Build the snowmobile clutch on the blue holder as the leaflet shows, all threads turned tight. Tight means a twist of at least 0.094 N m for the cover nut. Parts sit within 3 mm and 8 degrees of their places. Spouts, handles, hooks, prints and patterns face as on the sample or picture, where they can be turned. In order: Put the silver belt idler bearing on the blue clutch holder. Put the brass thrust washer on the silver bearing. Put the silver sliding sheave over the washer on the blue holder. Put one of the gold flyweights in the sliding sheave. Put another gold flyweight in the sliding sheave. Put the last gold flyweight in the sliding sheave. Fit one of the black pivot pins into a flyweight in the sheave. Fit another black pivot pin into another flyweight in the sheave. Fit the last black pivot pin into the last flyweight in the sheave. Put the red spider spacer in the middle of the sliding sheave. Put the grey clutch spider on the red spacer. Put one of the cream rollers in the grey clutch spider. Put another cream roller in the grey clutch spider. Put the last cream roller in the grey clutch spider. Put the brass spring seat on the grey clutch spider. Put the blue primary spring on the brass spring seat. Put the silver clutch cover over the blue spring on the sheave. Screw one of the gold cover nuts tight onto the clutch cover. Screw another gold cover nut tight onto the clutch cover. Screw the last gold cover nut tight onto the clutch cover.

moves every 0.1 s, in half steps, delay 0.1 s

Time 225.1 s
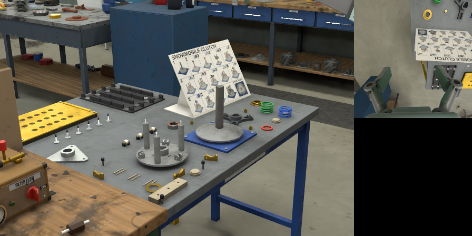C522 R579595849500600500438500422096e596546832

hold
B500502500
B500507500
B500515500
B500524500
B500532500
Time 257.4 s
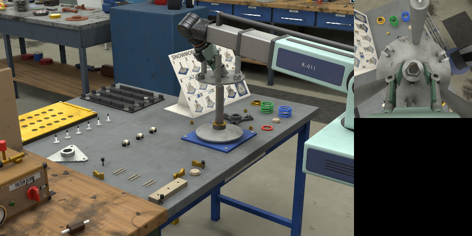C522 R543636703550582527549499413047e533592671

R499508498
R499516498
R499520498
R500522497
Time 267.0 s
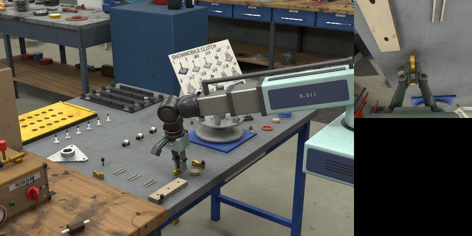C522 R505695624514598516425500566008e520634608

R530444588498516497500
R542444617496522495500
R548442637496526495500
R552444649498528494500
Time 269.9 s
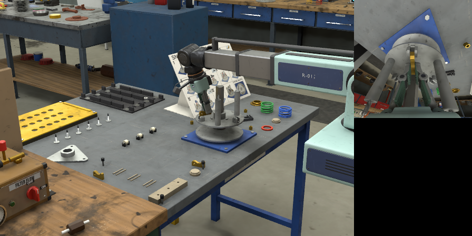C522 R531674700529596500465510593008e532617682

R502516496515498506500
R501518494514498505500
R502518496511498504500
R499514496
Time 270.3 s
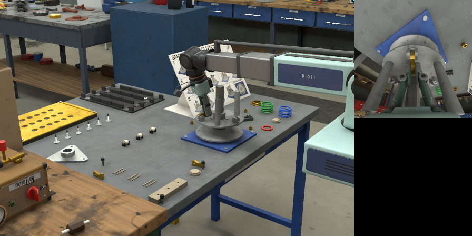C522 R531676699526596507465503594008e534619678

R498510497502500503500
R498508497498500507500
R499508498496500511500
R502510499496500511500
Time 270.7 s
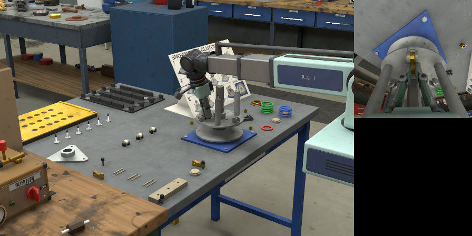C522 R531678699525596510465500594008e534620676

R503508500496500508500
R503504500
R501502502498500501500
hold
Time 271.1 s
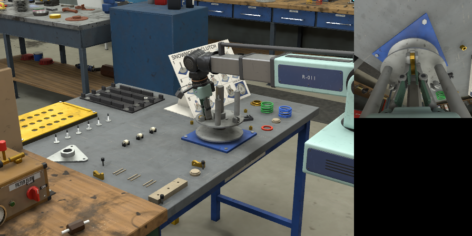C522 R531679699519598508465500594008e537621677

hold
R500504500500500500510
R500504500500500500509
hold
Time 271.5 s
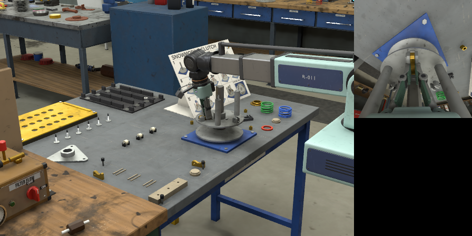C522 R531679699519598507465500594008e537621677

hold
hold
hold
R500496500
R496480498
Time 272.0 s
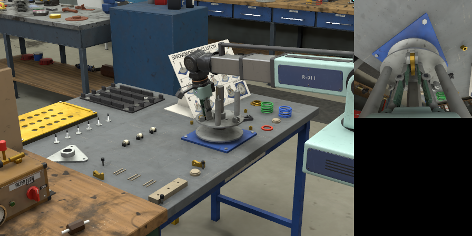C522 R531679699519598507465500594017e537621677

R492462496500498500500
R484454489497490500500
R478458484494476499500
R468474474489458499500
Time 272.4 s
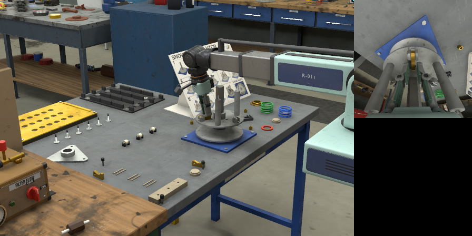C522 R530674698519598507462501593017e537617676

R457486467485438497500
R443494456481416495500
R431498447476398496500
R424502438474384495500
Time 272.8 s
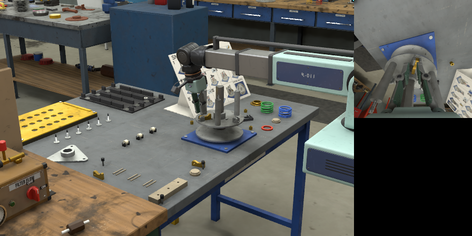C522 R523671693519598506434508574017e532614673

R420506436471378495500
R419508434470374498500
R417510432470372498500
R417510432470372498500
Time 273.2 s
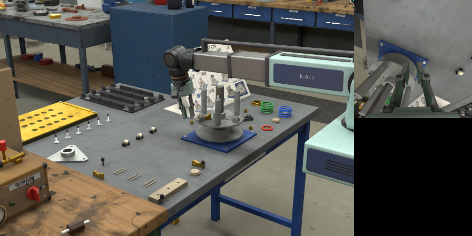C522 R510672683518598503403518517017e521615667

R417512432472372499500
R417512432470374500500
R419514434471374502500
R419516434471374502500
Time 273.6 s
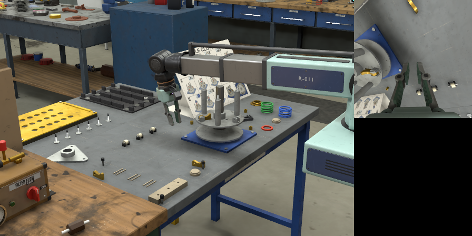C522 R497674672518598500415516449017e509616659

R417516432472372504500
R417518432472372504500
R419518434471372505500
R419518434472372506500
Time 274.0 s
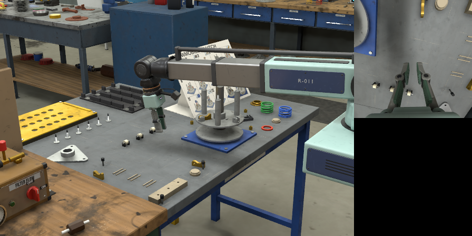C522 R485676662518598498467504406017e498618652

R419518434472372506500
R417518432473372508500
R417520432472372509500
R416520434473374511500
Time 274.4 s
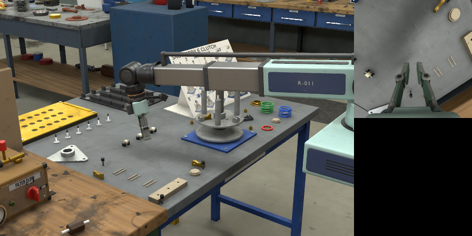C522 R472679651517598495535489407017e486621645

R417520435473374511500
R417520432474374512500
R417522432473372514500
R417522432473372514500
